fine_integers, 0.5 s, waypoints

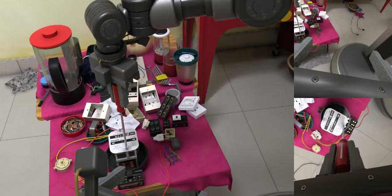R 431 -311 283, 0 0 -100, -71 71 0, 20. L 369 45 428, -45 -74 -49, -87 50 5, 110. Camera 371 296 808, -1 -75 -66, -99 8 -9
43125,-31114,28338,-12020,28998,-53,2030,36861,4545,42814,11000,-18351,5784,11000

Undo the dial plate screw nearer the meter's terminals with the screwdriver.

43958,-31245,28333,-26171,17374,31,0,36879,4542,42793,11001,-18351,5782,11000
